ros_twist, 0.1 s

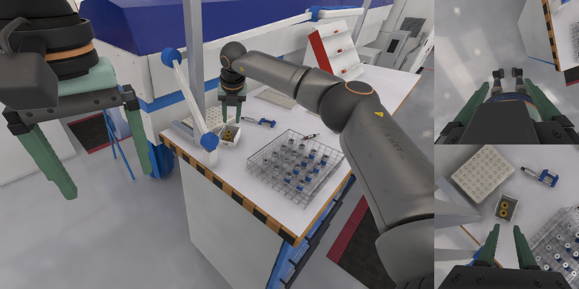R 633 -363 134, 25 -17 -95, -54 -84 0, 30. L 348 -5 297, 0 0 -100, 0 -100 0, 80. Camera 117 -40 492, 70 -37 -61, -46 -89 0

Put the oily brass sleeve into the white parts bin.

finished: true
